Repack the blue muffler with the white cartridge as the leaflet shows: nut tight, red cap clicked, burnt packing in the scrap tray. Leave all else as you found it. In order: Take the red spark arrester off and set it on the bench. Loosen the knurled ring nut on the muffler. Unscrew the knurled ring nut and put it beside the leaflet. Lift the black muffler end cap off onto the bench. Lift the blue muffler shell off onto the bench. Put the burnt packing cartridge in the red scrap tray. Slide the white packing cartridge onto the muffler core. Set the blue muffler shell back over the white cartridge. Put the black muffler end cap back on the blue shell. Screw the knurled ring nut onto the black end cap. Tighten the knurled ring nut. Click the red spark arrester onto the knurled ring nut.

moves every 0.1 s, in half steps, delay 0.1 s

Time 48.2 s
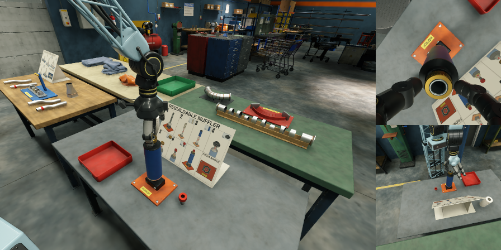C533 R469604388500600500507500600047t500464675i530624657m500534678r470624657e410452334

R500500500500598500500
R498500499500598500500e465512526
R500500500500596500500
R499500502500596500500
R500500500498596499500
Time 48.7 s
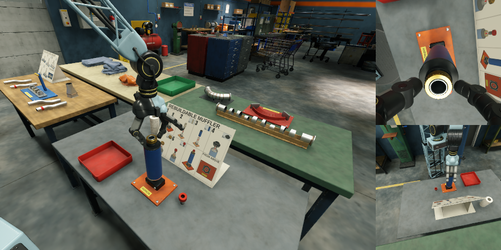C533 R469604388500600500584500554047t500464675i530624657m500534678r470624657e401454340

R501500498498596499500
R500500500500596500500e459520534
R500502500500598500500
R500500503498598499500
R500500500498596499500
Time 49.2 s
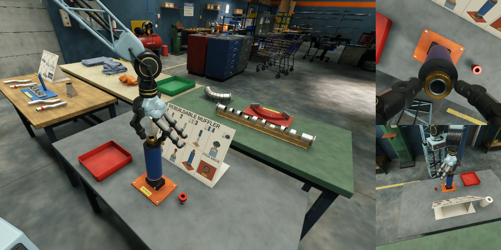C533 R469604388500600501594501465047t500464675i530624657m500534678r470624657e391459348

R501500498500596500500
R500500500500596500500e456534537
R500500500498596499500
R499502502498594499500
R500502500500588500500t500501501m500497500
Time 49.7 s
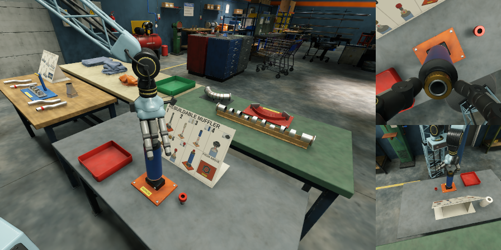C533 R469604388500600500529500404047t500464675i530624657m500534678r470624657e379468358

R503500500500564500500t500504501m500494500
R503500500500538500500t500504500
R500500500500516500500t500505500m500494500
R500500500500504500500t500506500m500499500
hold
